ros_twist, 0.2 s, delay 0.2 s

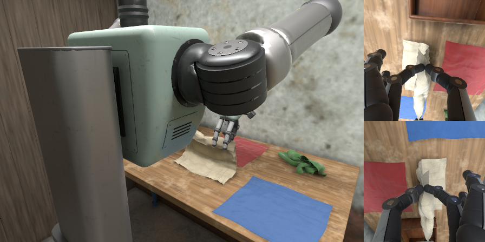R 463 -23 160, -1 0 -100, -100 -1 1, 0, tips 0 -10 143, 23 78 145, 0 6 144, -23 78 145. L 464 204 161, 0 1 -100, 100 1 0, 0, tips 0 11 143, 23 -77 145, 0 -6 144, -23 -77 145. Base. Camera -287 -435 520, 71 63 -32, 66 -75 -2

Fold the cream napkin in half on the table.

right_twist: {linear: {x: 0.084, y: 0.002, z: -0.078}, angular: {x: 0.00, y: 0.00, z: 0.00}}
right_gripper: {position: 0.000}
right_thumb: {thumb_x: 0.000, thumb_y: 0.000, thumb_z: 0.000}
right_index: {index_x: 0.000, index_y: 0.000, index_z: 0.000}
right_middle: {middle_x: 0.000, middle_y: 0.000, middle_z: 0.000}
right_ring: {ring_x: 0.000, ring_y: 0.000, ring_z: 0.000}
left_twist: {linear: {x: 0.081, y: 0.001, z: -0.073}, angular: {x: 0.00, y: 0.00, z: 0.00}}
left_gripper: {position: 0.000}
left_thumb: {thumb_x: 0.000, thumb_y: 0.000, thumb_z: 0.000}
left_index: {index_x: 0.000, index_y: 0.000, index_z: 0.000}
left_middle: {middle_x: 0.000, middle_y: 0.000, middle_z: 0.000}
left_ring: {ring_x: 0.000, ring_y: 0.000, ring_z: 0.000}
cmd_vel: {linear: {x: 0.000, y: 0.000}, angular: {z: 0.00}}
